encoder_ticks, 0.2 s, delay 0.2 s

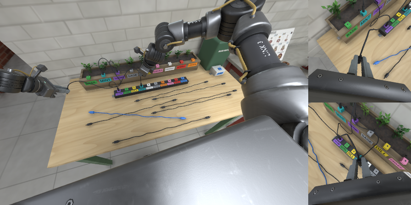R joints 105 25 -114 100 -45 -13 -70, 636 -103 196, 46 30 -83, 75 -63 20, 12. L joints 100 54 -108 94 -46 3 -107, 637 339 187, 43 -34 -84, -81 -55 -20, 12. Torso joints 748. Base. Camera 118 -21 632, 53 -17 -83, -31 -95 0
3239,2327,751,3187,1531,1906,1256,12,3184,2665,816,3120,1523,2085,830,12,748,0,0,2048

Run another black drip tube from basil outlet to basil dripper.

3106,2288,802,3106,1736,1721,1255,0,3079,2597,918,2990,1713,2085,926,0,748,0,0,2048
